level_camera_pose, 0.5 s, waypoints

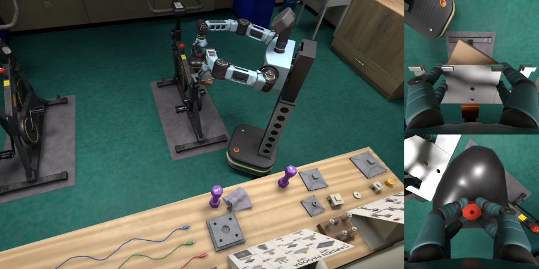R 33 1031 1596, 0 100 0, -80 0 60, 10, tips 19 -13 131, 19 14 131, -19 14 131, -19 -13 131. L 82 1123 1436, -3 100 2, -95 -2 -31, 91, tips 20 55 131, 19 -52 132, -19 -52 132, -19 55 132. Base. Camera 1206, 3 78 62, 100 -4 0
R508758649500600500420500560010t500500500i500500500m500500500r500500500 L521781609497600502405498469091t500500500i500500500m500500500r500500500 B500500500

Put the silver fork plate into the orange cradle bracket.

R507759650500600500420500560008t499501500i500498500m500497500r500502499 L520783610499600504405500469076t498473501i500539497m500540497r500457498
